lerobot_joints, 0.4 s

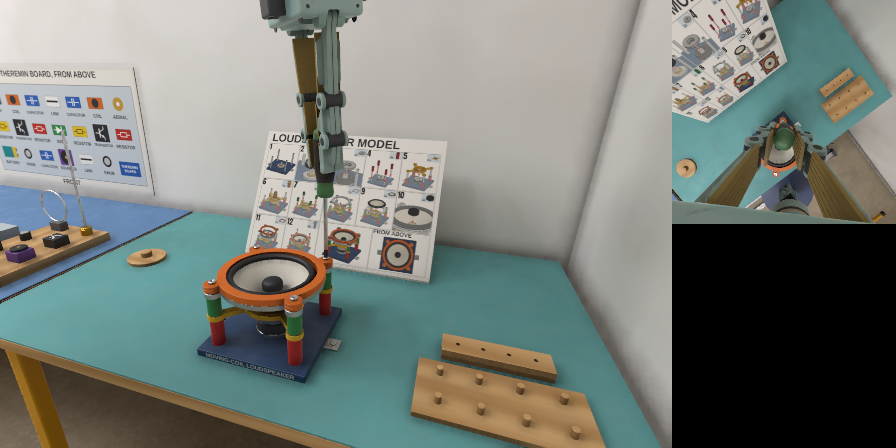R joints 34 19 108 -2 47 12, 590 -394 284, 7 -8 -99, -71 -70 1, 31. Torso joints 19. Camera 95 -565 375, 89 27 -36, 30 -95 2
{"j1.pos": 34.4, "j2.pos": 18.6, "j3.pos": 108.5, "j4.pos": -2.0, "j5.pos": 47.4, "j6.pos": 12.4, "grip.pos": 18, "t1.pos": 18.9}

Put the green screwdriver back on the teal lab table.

{"j1.pos": 33.6, "j2.pos": 21.3, "j3.pos": 103.5, "j4.pos": -8.2, "j5.pos": 48.9, "j6.pos": 22.1, "grip.pos": 15, "t1.pos": 18.9}
